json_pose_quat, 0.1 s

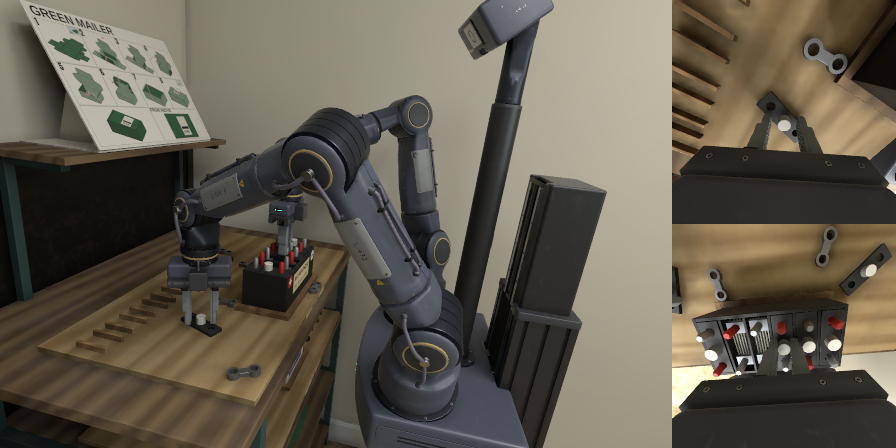R 391 -44 120, 0 0 -100, -2 -100 0, 17. L 486 169 33, 0 0 -100, -91 -41 0, 36. Base. Camera 131 786 449, 16 -94 -29, -98 -20 10
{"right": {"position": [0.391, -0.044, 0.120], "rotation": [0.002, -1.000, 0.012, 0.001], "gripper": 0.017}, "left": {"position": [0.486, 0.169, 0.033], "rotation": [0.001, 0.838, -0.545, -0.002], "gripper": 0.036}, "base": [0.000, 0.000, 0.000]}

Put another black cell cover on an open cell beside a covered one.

{"right": {"position": [0.391, -0.043, 0.120], "rotation": [0.002, -1.000, 0.012, -0.001], "gripper": 0.009}, "left": {"position": [0.487, 0.169, 0.034], "rotation": [0.000, 0.838, -0.545, 0.000]}}
